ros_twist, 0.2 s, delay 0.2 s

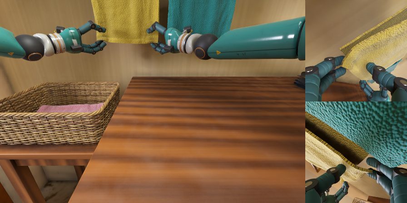R 805 0 961, 73 67 12, 47 -37 -80, 37, tips 0 -28 146, 12 27 147, -12 27 147. L 796 201 963, 73 -67 14, -47 -35 81, 36, tips 0 27 145, 12 -26 146, -12 -26 146. Base. Head 0 24. Camera 190 0 956, 91 0 -41, 0 -100 0

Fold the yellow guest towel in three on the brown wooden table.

right_twist: {linear: {x: -0.012, y: 0.001, z: 0.003}, angular: {x: 0.00, y: 0.00, z: 0.00}}
right_gripper: {position: 0.023}
right_thumb: {thumb_x: 0.000, thumb_y: 0.013, thumb_z: 0.000}
right_index: {index_x: 0.000, index_y: -0.013, index_z: 0.000}
right_middle: {middle_x: 0.000, middle_y: -0.013, middle_z: 0.000}
left_twist: {linear: {x: -0.011, y: 0.000, z: 0.000}, angular: {x: 0.00, y: 0.00, z: 0.00}}
left_gripper: {position: 0.024}
left_thumb: {thumb_x: 0.000, thumb_y: -0.013, thumb_z: 0.000}
left_index: {index_x: 0.000, index_y: 0.010, index_z: 0.000}
left_middle: {middle_x: 0.000, middle_y: 0.010, middle_z: 0.000}
cmd_vel: {linear: {x: 0.000, y: 0.000}, angular: {z: 0.00}}
head: {pan: 0.00, tilt: 0.00}
